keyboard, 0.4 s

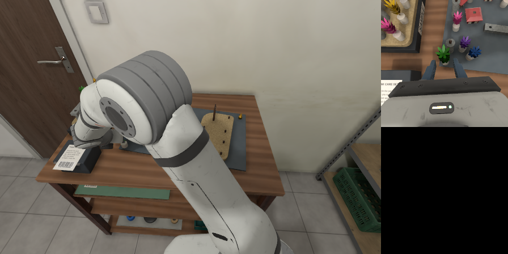R -294 556 495, 0 77 64, 100 0 -1, 42. Camera 651, 0 71 71, 100 0 0

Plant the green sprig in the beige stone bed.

> a1 f50 w18
